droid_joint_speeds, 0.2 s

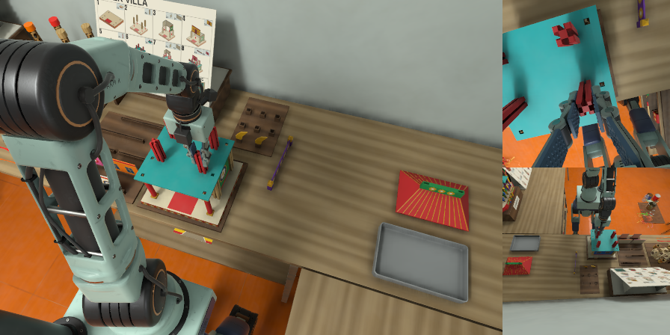R joints -17 13 -10 124 4 43 5, 406 57 1003, 0 0 -100, 0 -100 0, 19. Torso joints 396. Base. Camera -15 -245 1745, 50 19 -85, 31 -95 -3

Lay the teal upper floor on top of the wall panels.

[0.03, 0.10, 0.02, 0.04, 0.05, -0.13, -0.06, 1.00, 0.000, 0.000, 0.000, 0.00]
